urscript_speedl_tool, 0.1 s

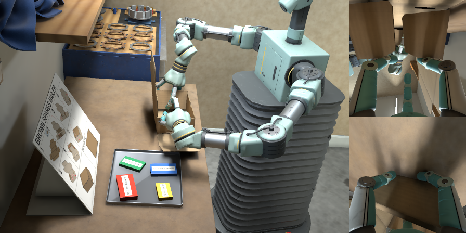R 35 914 1619, -28 94 -20, 91 20 -36, 59, tips 0 -37 147, 27 16 146, -38 22 147. L 60 834 1420, -16 14 98, -83 51 -21, 49, tips 0 32 147, 28 -17 147, -28 -16 147. Base. Camera 1787, 4 52 85, 100 -8 0

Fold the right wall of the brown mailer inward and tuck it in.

speedl(in_tool([-0.002, 0.002, -0.009, 0.00, 0.00, 0.00]), a=5) # right
rq_move(111) # right
set_thumb([0.000, 0.000, 0.000]) # right
set_index([0.029, 0.016, -0.004]) # right
set_middle([0.000, 0.000, 0.000]) # right
speedl(in_tool([0.000, 0.000, 0.000, 0.00, 0.00, 0.00]), a=5) # left
rq_move(149) # left
set_thumb([0.000, 0.000, 0.000]) # left
set_index([0.010, 0.010, 0.011]) # left
set_middle([0.000, 0.000, 0.000]) # left
set_base([0.000, 0.000, 0.00])
